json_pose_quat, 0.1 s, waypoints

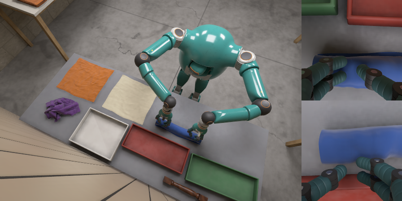R 598 -101 72, 26 0 -97, 0 100 0, 13, tips 0 -15 145, 12 14 146, -12 15 147. L 598 125 70, 25 0 -97, -2 -100 0, 13, tips 0 15 145, 12 -15 147, -12 -14 146. Base. Camera 922 -72 1116, -39 -15 -91, -40 92 2
{"right": {"position": [0.598, -0.101, 0.072], "rotation": [0.131, -0.002, 0.991, 0.000], "gripper": 0.013, "thumb": [0.000, -0.015, 0.145], "index": [0.012, 0.014, 0.146], "middle": [-0.012, 0.015, 0.147]}, "left": {"position": [0.598, 0.125, 0.070], "rotation": [0.000, -0.992, 0.008, -0.128], "gripper": 0.013, "thumb": [0.000, 0.015, 0.145], "index": [0.012, -0.015, 0.147], "middle": [-0.012, -0.014, 0.146]}, "base": [0.000, 0.000, 0.000]}

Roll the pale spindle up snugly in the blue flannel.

{"right": {"position": [0.598, -0.101, 0.064], "rotation": [0.130, 0.001, 0.992, -0.001], "index": [0.012, 0.015, 0.147], "middle": [-0.012, 0.014, 0.146]}, "left": {"position": [0.598, 0.125, 0.063], "rotation": [-0.002, -0.992, 0.007, -0.125], "thumb": [0.000, 0.016, 0.145], "index": [0.012, -0.014, 0.146]}}
